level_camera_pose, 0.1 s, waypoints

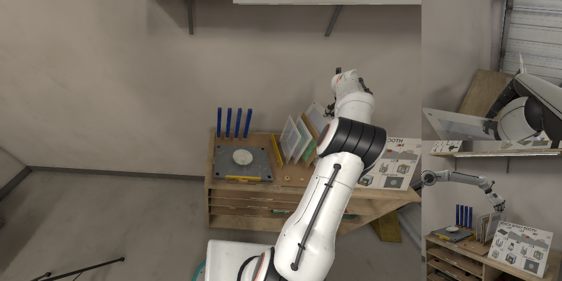R 654 496 715, -5 87 49, 97 15 -17, 0, tips 21 55 176, 23 75 178, 9 64 89, -14 61 79, -31 60 72. Base. Camera 821, 0 70 72, 100 0 0
R664624429495587549597515483000t500500500i500500500m500500500r500500500l500500500 B500500500

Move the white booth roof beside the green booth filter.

R664624429495587550597515483000t510536484i507467484m500499500l501499501
